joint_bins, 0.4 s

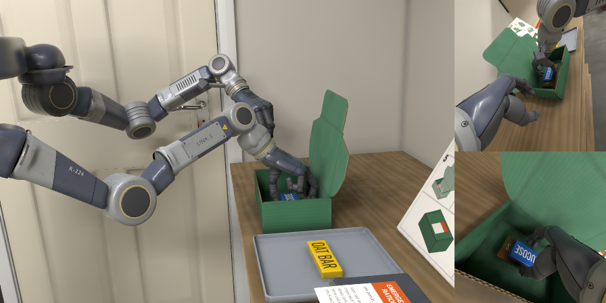R joints -29 59 -9 47 -16 -75 38, 649 88 853, 4 0 -100, 100 -4 4, 54, tips 15 12 124, 24 81 125, 7 81 126, -9 40 62, -21 40 56. L joints 49 69 -51 70 87 -81 -42, 593 265 962, 11 -14 -98, -60 78 -18, 34, tips 15 -22 124, 24 -72 125, 7 -71 125, -10 -40 67, -21 -39 59. Torso joints 506. Base. Camera 472 -860 1247, 3 96 -27, 100 -5 -6

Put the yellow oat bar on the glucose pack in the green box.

128 130 128 130 128 125 127 145 128 128 128 128 128 128 128 128 128 128 128 131 128 128 130 128 128 128 128 128 128 128 90 128 128 128 128 128 128 128 128 128 128 128 128 128 128 128 128 128 128 128
